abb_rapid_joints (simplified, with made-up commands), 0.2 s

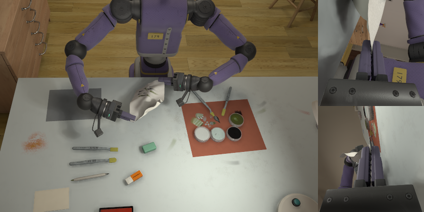R joints 56 54 -57 78 -32 54 -3, 453 -132 64, 29 93 -22, -3 -22 -97, 2. L joints 72 53 -91 113 -29 43 -9, 276 -6 64, -29 -93 -23, -11 -20 97, 2. Torso joints 243. Camera 983 -156 958, -54 12 -83, 8 99 9
T_ROB_R: MoveAbsJ [56.2,54.2,-56.8,78.2,-32.4,53.6,-2.6], v10, fine, tool0;
T_ROB_R: g_MoveTo 1.6;
T_ROB_L: MoveAbsJ [72.4,53.1,-90.6,112.8,-28.6,43.5,-8.9], v10, fine, tool0;
T_ROB_L: g_MoveTo 1.6;
Set_torso [242.9];

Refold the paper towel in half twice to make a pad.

T_ROB_R: MoveAbsJ [58.5,54.4,-60.0,78.5,-36.6,52.0,1.3], v80, fine, tool0;
T_ROB_R: g_MoveTo 0.0;
T_ROB_L: MoveAbsJ [75.2,52.9,-94.1,113.5,-33.2,41.5,-4.5], v80, fine, tool0;
T_ROB_L: g_MoveTo 0.5;
